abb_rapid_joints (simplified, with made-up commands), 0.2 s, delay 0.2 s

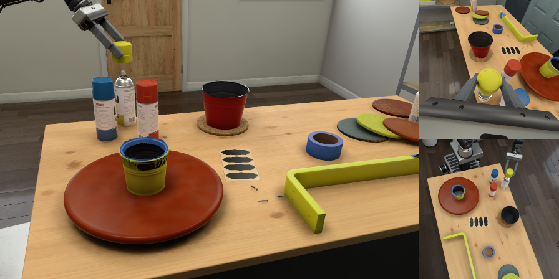R joints -97 69 -109 99 45 66 -150, 500 203 255, 56 -41 -72, -60 -80 0, 62. Torso joints 199. Camera 195 -1002 574, 41 79 -46, 89 -45 4
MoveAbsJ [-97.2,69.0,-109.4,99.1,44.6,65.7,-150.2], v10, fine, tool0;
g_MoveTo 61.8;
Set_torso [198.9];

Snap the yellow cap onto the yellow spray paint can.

MoveAbsJ [-98.0,71.0,-106.2,102.6,46.5,61.8,-149.5], v100, fine, tool0;
g_MoveTo 51.8;
